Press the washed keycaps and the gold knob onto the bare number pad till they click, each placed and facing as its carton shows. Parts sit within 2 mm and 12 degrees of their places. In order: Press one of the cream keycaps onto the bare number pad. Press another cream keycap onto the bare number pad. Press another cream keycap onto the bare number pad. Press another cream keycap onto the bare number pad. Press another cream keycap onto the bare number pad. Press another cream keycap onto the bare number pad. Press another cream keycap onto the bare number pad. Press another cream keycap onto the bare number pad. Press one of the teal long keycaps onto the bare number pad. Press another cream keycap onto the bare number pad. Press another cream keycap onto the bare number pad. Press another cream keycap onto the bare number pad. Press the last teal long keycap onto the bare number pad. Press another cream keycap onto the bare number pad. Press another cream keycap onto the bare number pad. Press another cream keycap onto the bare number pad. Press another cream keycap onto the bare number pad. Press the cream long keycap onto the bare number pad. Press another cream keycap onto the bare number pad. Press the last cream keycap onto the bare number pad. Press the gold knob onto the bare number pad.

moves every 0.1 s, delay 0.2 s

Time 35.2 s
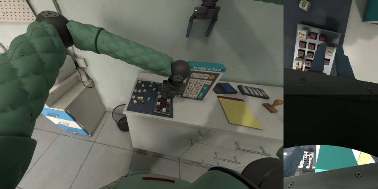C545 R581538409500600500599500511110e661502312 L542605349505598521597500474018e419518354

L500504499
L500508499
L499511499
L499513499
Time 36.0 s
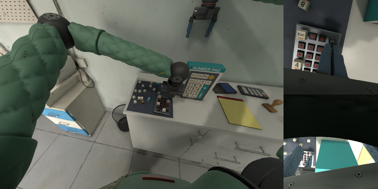C545 R582538409500600500599500511110e661503313 L542607349506598521597500474003e419520355

L499503499
L499493500500501500518
L496489504500503500500
L493487510500506500500e489498498
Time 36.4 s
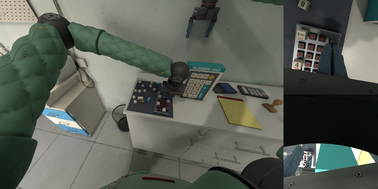C545 R582538409500600500599500511110e660503313 L542607349505598520597500474003e419520355

L486491521500511500500e480502497
L481495533500516500500e472509497
L476499543500521500500e466517497
L474500547500524499500e466519496
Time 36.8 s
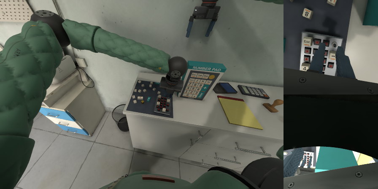C545 R581537409500600500599500511110e660502312 L539603353507598519594500466021e413518353

L474502546500524499500e470520496
L478505539501520500500e478518497
L485509527501514500500
L490510516501509500500
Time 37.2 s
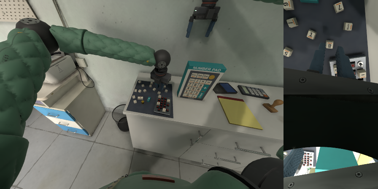C545 R582538409500600500599500511110e661502312 L528604374514598515576499435021e397525350

L495506507
hold
L500499499500500500500
hold
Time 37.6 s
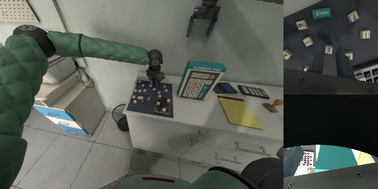C545 R582537409500600500599500511110e661502312 L525608380515598514569500427021e394528350

hold
L499506499
L499512499
L499512499
L499506499
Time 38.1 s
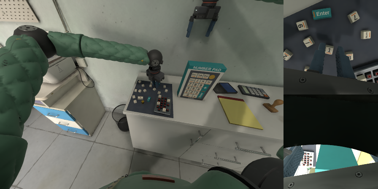C545 R582537409500600500599500511110e661502312 L525608381515598514569500427021e395529350

L499502499
L499501499500500500490
L500499499
hold
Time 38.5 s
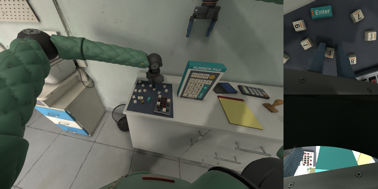C545 R582537409500600500599500511110e661502312 L525612380515598514569500427021e395531351

hold
L499498499501500500495
L499492499
L499485498500500500495
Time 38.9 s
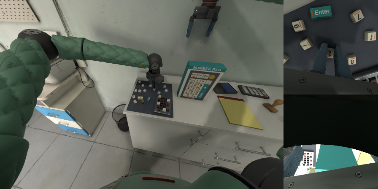C545 R582537409500600500599500511110e661502312 L525613381515598514569500427015e395531351

L499477492500498500504
L499474483500494500500
L500479469500489500500e503485498
L499487455500483500500e505484498
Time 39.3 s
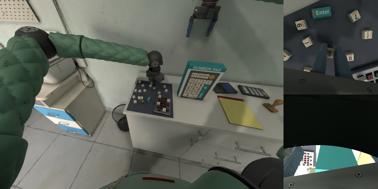C545 R582537409500600500599500511110e661502312 L525608380515598515569500428015e395528350

L499494441500478500500e508484499
L499497435500476500500
L499499437499477500500
L498500445499480500500
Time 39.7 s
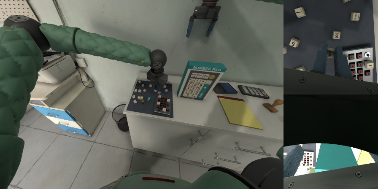C545 R582537409500600500599500511110e661502312 L525602363511598518583500445015e395520348

L498501460499485500500
L499502474500490500500
L500501488
hold
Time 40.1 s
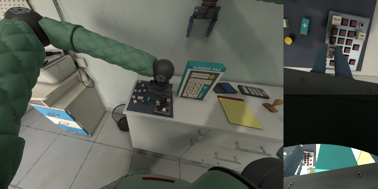C545 R582537409500600500599500511110e661502312 L524602342506598520595500470015e401516349

hold
hold
L499505499500499500500e501504502
L499511499
L499510499
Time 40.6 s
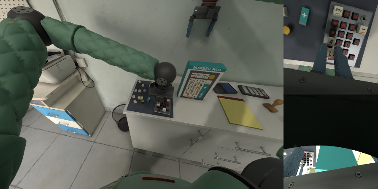C545 R582537409500600500599500511110e661502312 L524603339505598520597500474015e403516350

L499505499
L499502499
L499500499500500500510
L500499499500500500505
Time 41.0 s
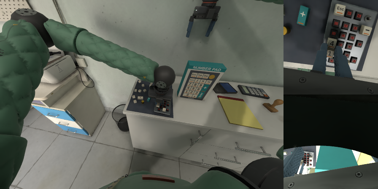C545 R582537409500600500599500511110e661502312 L524607339505598520597500475015e403517350

hold
L499499499
hold
hold
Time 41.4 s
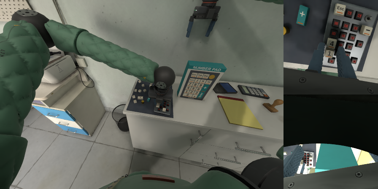C545 R582537409500600500599500511110e661502312 L524607339505598520597500475020e403517350

L500498499
L500494499
L500491499500500500487
L499492499
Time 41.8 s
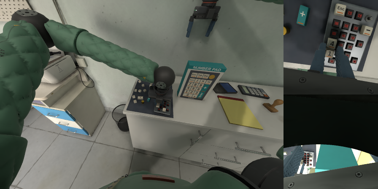C545 R582537409500600500599500511110e661502312 L524607339505598520597500475020e403517350

hold
hold
L499500499
L499504499
L500508499
